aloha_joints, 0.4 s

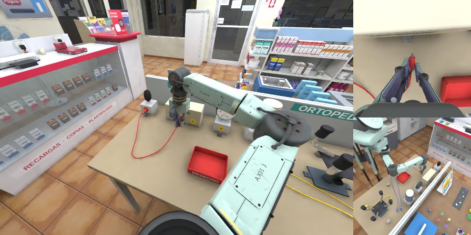R joints 51 102 -82 102 -77 96 -105, 721 4 74, 0 -1 -100, -39 -92 1, 12. Torso joints 579. Base. Camera 241 3 518, 76 3 -64, 3 -100 0
[0.896, 1.781, -1.429, 1.772, -1.342, 1.673, -1.836, 0.10, 0.579, 0.000, 0.000, 0.000]

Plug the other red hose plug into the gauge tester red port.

[0.843, 1.751, -1.463, 1.677, -1.383, 1.654, -1.954, 0.00, 0.579, 0.000, 0.000, 0.000]
